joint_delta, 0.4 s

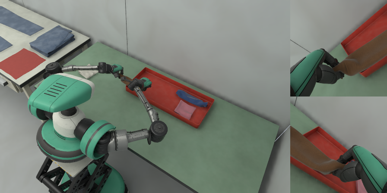R joints 91 43 -75 109 42 -76 62, 605 -99 147, 21 0 -98, 98 7 21, 0, tips 16 35 125, 25 51 126, 6 50 126, -10 43 56, -22 42 51. L joints 91 46 -75 111 44 -74 61, 600 113 143, 20 -1 -98, -98 7 -20, 0, tips 16 -39 125, 25 -53 126, 6 -49 125, -10 -43 56, -22 -42 51. Torso joints 185. Base. Camera -269 -688 1274, 55 36 -76, 58 -82 3

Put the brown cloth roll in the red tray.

R500502501503501499500500t505542477i493480490m498480487r500500500l501500500 L501502501503501499500500t505458477i492523489m497517488r500500500l500500500 B505493501
